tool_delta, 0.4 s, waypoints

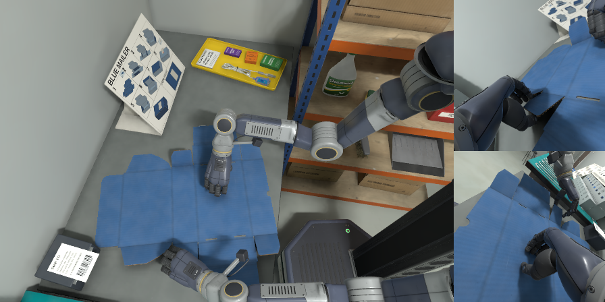R 0 942 445, 1 100 5, -19 5 -98, 25, tips 15 26 124, 21 65 125, 4 68 125, -12 68 122, -28 70 109. L -123 931 199, -35 91 23, 75 42 -50, 36, tips 15 -22 124, 21 -72 125, 4 -72 125, -12 -73 122, -28 -74 109. Base. Camera 1760, 1 85 52, 100 -1 0

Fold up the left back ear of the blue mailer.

R499500510502499500508t499500500i500513502m500503501r500499500l499499501 L536450479500503508499t500500500i500500500l500500500 B500500500
